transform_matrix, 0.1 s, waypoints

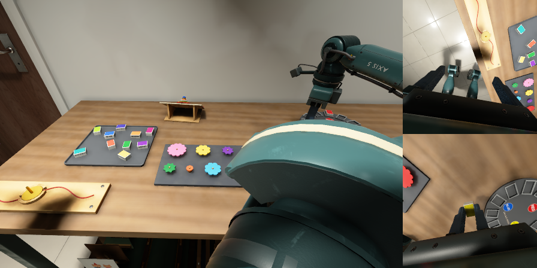R 92 -658 83, 1 1 -100, 4 -100 -1, 21. L 462 4 225, 0 0 -100, 0 -100 0, 110. Base. Head -54 37. Camera 81 -70 393, 47 -65 -60, -81 -59 0
right matrix: 0.999 0.035 0.012 0.092 0.035 -0.999 0.015 -0.658 0.013 -0.014 -1.000 0.083; gripper: 0.021
left matrix: 1.000 0.000 0.000 0.462 0.000 -1.000 -0.001 0.004 0.000 0.001 -1.000 0.225; gripper: 0.110
base: 0.000 0.000 0.000
head: -0.941 0.644

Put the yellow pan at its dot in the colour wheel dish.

right matrix: 0.997 -0.079 0.013 0.010 -0.079 -0.997 0.013 -0.724 0.011 -0.014 -1.000 0.083; gripper: 0.018
left matrix: 1.000 0.001 0.000 0.462 0.001 -1.000 0.000 0.004 0.000 0.000 -1.000 0.225
base: 0.000 0.000 0.001
head: -0.936 0.645
